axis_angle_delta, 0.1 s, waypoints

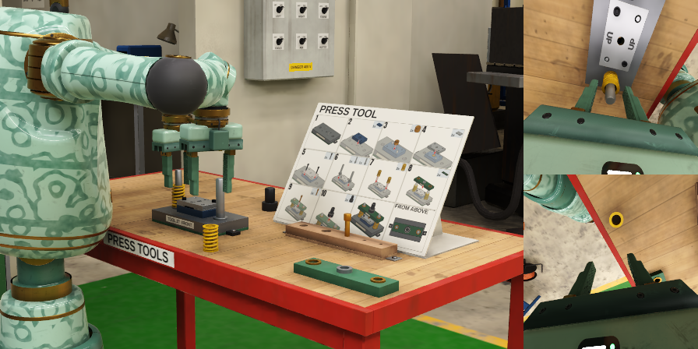R 330 -229 141, -2 0 -100, 97 26 -2, 58. L 310 109 93, 0 0 -100, -86 -51 0, 46. Base. Camera 87 -1723 439, 22 96 -18, 97 -22 0

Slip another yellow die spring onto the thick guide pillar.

right position: 0.4 4.0 -3.6; rotation: -0.43 -0.59 0.68 0.2
left position: 0.2 0.2 3.7; rotation: 0.69 0.71 -0.18 0.1
base: 0.0 0.0 -0.1
